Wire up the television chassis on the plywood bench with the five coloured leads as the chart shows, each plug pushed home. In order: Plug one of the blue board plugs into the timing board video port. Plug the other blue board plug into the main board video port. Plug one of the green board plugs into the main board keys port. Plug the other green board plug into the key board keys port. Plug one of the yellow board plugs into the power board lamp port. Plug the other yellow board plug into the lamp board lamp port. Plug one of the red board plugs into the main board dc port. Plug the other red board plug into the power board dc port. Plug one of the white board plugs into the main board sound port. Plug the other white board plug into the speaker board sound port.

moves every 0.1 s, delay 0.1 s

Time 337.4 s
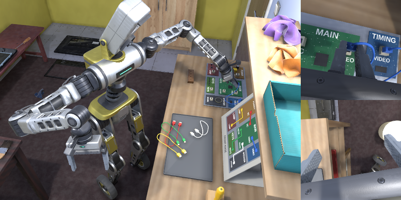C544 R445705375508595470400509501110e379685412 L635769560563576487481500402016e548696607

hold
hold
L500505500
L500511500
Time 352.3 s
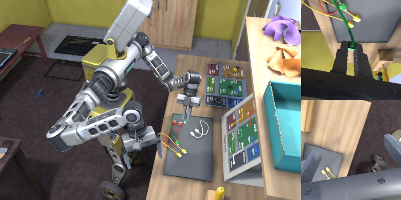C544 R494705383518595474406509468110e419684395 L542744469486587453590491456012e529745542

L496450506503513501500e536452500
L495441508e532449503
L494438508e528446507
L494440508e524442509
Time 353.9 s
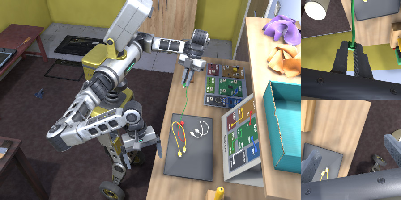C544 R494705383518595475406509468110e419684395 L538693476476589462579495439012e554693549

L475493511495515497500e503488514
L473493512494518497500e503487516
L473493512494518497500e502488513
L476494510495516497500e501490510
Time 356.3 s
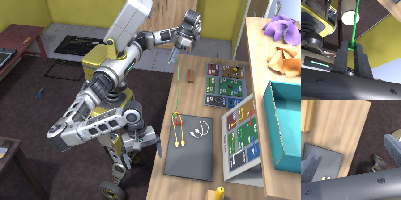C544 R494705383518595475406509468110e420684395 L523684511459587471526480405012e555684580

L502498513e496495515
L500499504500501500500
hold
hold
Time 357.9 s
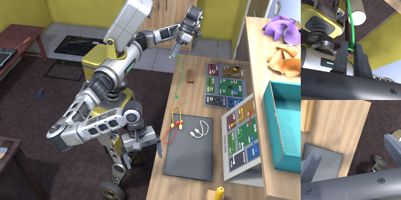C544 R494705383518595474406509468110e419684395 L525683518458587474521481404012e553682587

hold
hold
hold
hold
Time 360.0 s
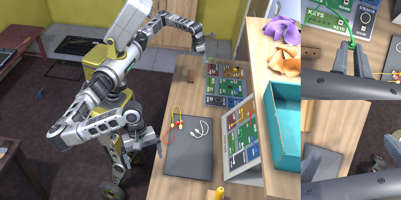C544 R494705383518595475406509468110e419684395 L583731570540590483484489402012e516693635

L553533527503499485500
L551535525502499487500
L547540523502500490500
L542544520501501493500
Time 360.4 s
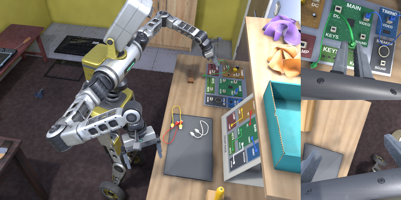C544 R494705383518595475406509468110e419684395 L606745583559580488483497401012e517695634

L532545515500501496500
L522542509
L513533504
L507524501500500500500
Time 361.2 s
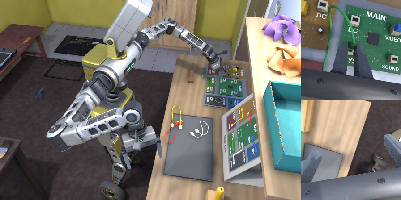C544 R494705383518595475406509468110e419684395 L621770591564576488481501402012e526703628

L500501500
L500506499
L499511498
L500512498499500499500
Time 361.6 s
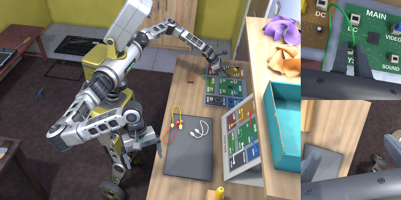C544 R494705383518595474406509468110e419684395 L621772591564576488481500402012e526703628

L500510499
L499507500
L500504500
hold
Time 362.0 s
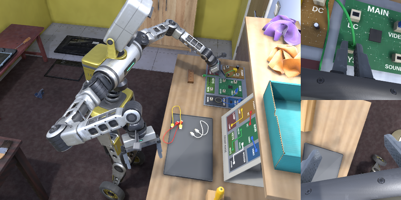C544 R494705383518595474406509468110e419684395 L621776590564575487481500402012e527705627

hold
hold
L500502500
L500504499
L500506499
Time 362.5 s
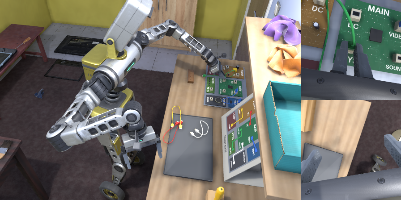C544 R494705383518595474406509468110e419684395 L621777590564575487481500402012e527705627

L500506500
L500507500
L499511500
L500514500
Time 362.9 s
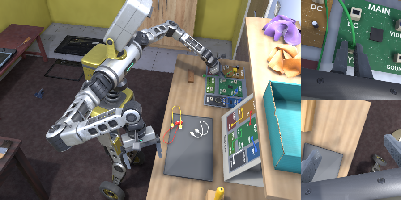C544 R494705383518595475406509468110e419684395 L621778590565575487481500402012e527706626

L500517500501500502500e506502495
L500514500e505500496
Le503503497
L499508500
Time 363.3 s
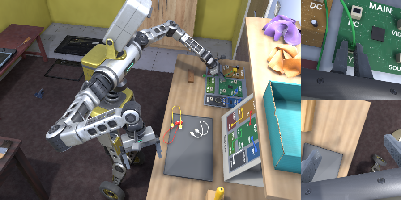C544 R494705383518595475406509468110e419685395 L621780590566574488481500402012e528706626

L499503500
L499501500
L499499500
hold
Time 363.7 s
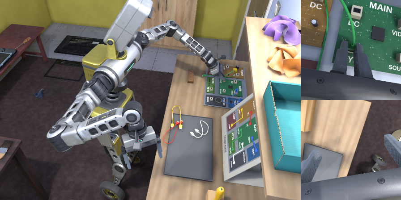C544 R494705383518595475406509468110e420685395 L621780590565575488481500402012e528706626

hold
L499499500500500500518
hold
hold
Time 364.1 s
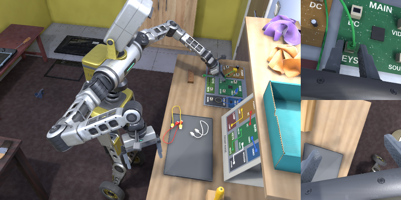C544 R494705383518595474406509468110e420684395 L621779590565575488481500402030e528706626

hold
L499497501
L496492501
L493487501
L492485501
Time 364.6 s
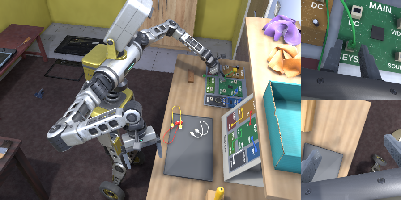C544 R494705383518595474406509468110e420684395 L620778590564576488481500402030e527705627

L494488502
L497495501
hold
hold
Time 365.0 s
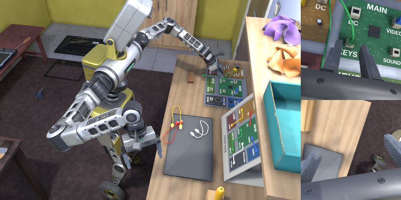C544 R494705383518595474406509468110e420684395 L618773591564575488481500402030e524702629

L494490500499500501500
L488478500499499503500
L480468496497498508500
L473464489495498513500
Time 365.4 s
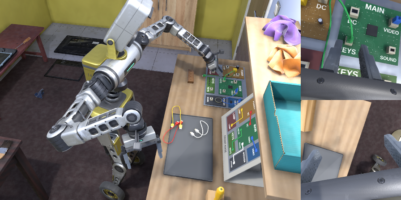C544 R494705383518595474406509468110e420684395 L615768591563577488482499402030e522700631

L468464481494497518500
L467466476494497520500
L469470475495497518500
L473475476496497515500
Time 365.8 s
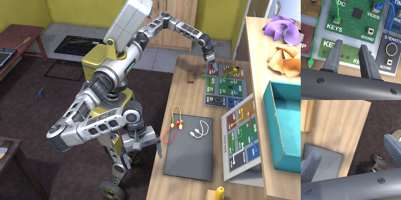C544 R494705383518595474406509468110e420684395 L602753584544588483488487402030e519696633

L479482481498498510500
L486488487499499506500
L493494493499500504500
L498498497
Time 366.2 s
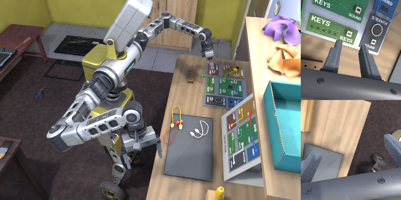C544 R494705383518595474406509468110e420684395 L593744576531593481494482402030e521696632

hold
hold
hold
B500500496
B500500488
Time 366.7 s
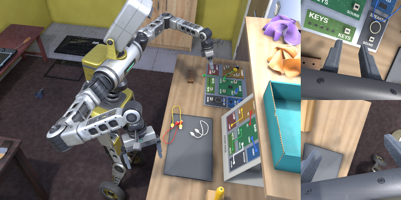C544 R494705383518595474406509468110e420684395 L592744575529594480494481402030e521696632

B500500479
L500500499 B500500472
R499500500 B500500464
R499500500 B500500457
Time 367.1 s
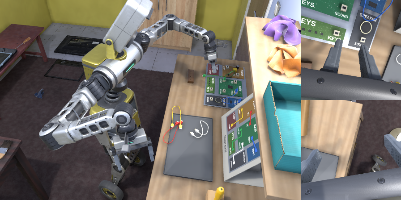C544 R484705380516595473404509475110e412684397 L596744564527594478487481403030e527696628

B500500450
L500500499 B500500443
R499500500 B500500437
B500500433
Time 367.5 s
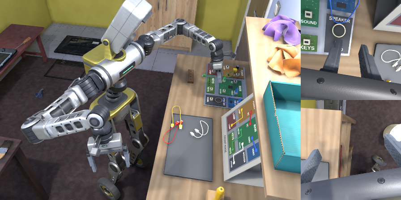C544 R460705376511595471401509491110e394685404 L600744540524594474472481406030e542696614

B500500429
B500500425
B500500421
B500500419
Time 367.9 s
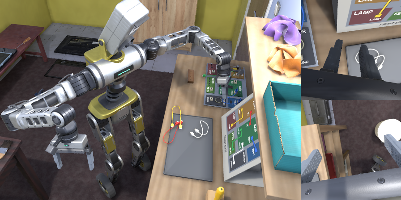C544 R427705377505595469401509513110e369685418 L600744505517594469452481415030e560696592

R499500500 L500499499 B500500418
B500500418
L500500500 B500500419
B500500420
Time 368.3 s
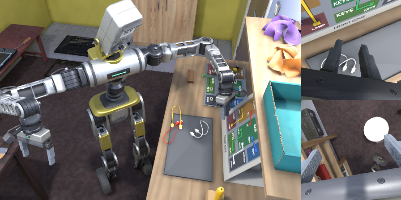C544 R391705387497595469408509537110e345685441 L591744467509594466432481429030e573696561

B500500422
B500500425
B500500429
B500500434
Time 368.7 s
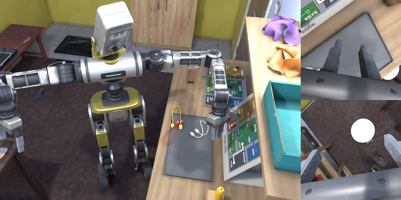C544 R361705404490595471419509558110e329685468 L574744436501594465417481447030e579696530

R501500499 B500500439
B500500445
L501500501 B500500451
B500500458
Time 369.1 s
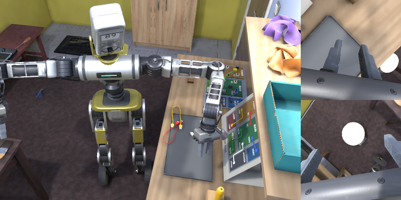C544 R341705421485595473431509571110e321685491 L556744414495594465409481463030e578696505

B500500466
B500500474
B500500482
R501500499 L501500501 B500500490
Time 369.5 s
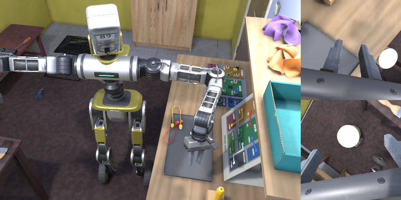C544 R331705432482595475438509578110e318685505 L545744404491594466406481472030e575696492

B497500497
B488500500
B474500501
B460500500
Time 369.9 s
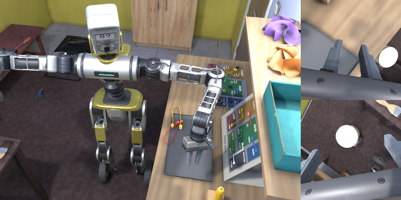C544 R331706435482595475439509578110e318684509 L545744406491594466406481473030e575696492

B449500500
B443500500
B441500500
B443500500
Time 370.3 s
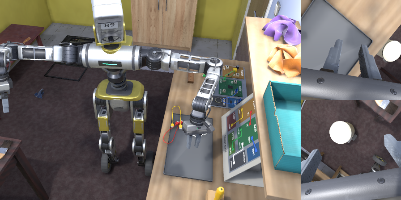C544 R333705458482595475439509578110e320684529 L547744430491594466406481473030e577696513

B449500500
B460500500
B473500500
B487500501
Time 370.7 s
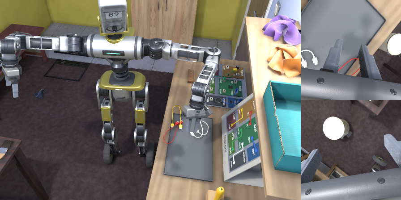C544 R335705480482595475439509578110e321685552 L548744451491593466406481473030e578696535

B497500503
B501500510
B501500519
B500500528
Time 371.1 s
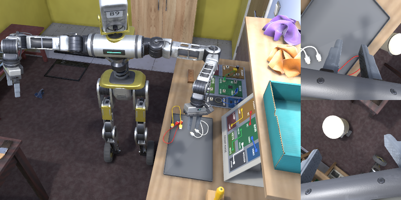C544 R337705478482595475437509577110e322685554 L551744454492594466406481471030e579696540

R501499500 L501500501 B500500536
R501500499 L501500500 B500500545
L501500500500499500500 B499500552
B499500558
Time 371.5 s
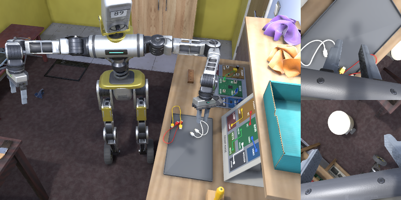C544 R349705465486595473428509569110e325684539 L564744467496594465410481460030e582696554

B500500564
R501500499 L500500501 B500500570
B500500574
B500500577
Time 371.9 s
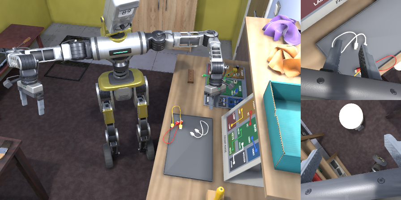C544 R373705446491595470416509553110e333684515 L583744492503594465421481442030e583696580

B500500579
L500500500 B500500581
B500500581
B500500580
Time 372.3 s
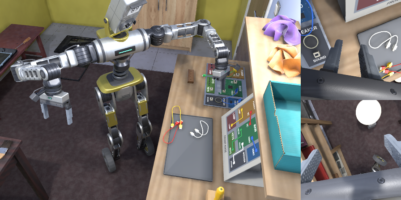C544 R405705431499595469405509531110e350684489 L599744526512594467437481425030e577696611

B500500578
B500500576
B500500572
B500500567
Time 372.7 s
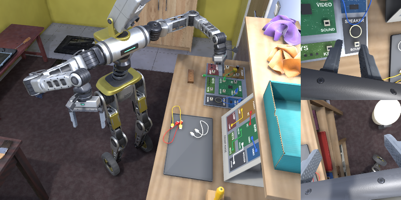C544 R440705424506595470401509508110e373684467 L605744562519594470457481412030e564696640

B500500561
R499500500 L500500499 B500500555
B500500548
B500500541
